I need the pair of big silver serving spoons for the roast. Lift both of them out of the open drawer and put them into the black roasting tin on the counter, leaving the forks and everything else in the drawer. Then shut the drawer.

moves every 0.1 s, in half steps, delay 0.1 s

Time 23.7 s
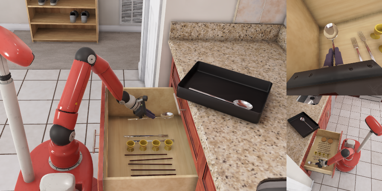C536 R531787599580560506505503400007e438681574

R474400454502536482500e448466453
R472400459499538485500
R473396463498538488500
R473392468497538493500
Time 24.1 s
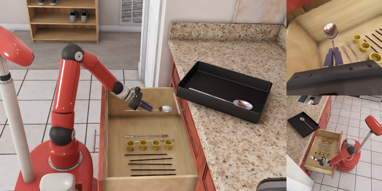C536 R525767590585550486481505402007e427673565

R476390471499538496500
R479388478500538500500
R483388483499536503500
R487386488498534505500
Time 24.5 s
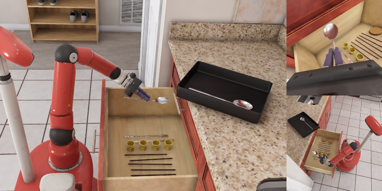C536 R520744584580548463456505410007e423668553

R493384488500532506500
R501386485503528507500
R506388483503526507500
R512388481503522507500
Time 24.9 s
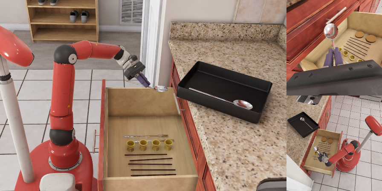C536 R518721582567552447437503423007e424667550

R519392476503518507500
R527394469502516506500
R534396466501512504500
R541402461501506502500
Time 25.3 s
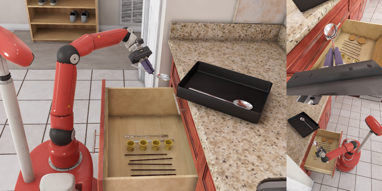C536 R522698577556557440426501433007e427668552

R547406454
R554414452500498500500
R559418448497496499500
R566426443497490497500
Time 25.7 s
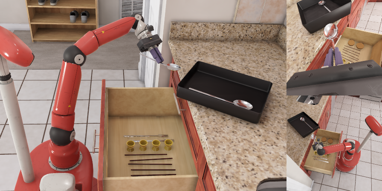C536 R532679569553559439425500434007e433670556

R572432441497486497500
R577438439496482495500
R581446437496480495500
R583454436495476493500
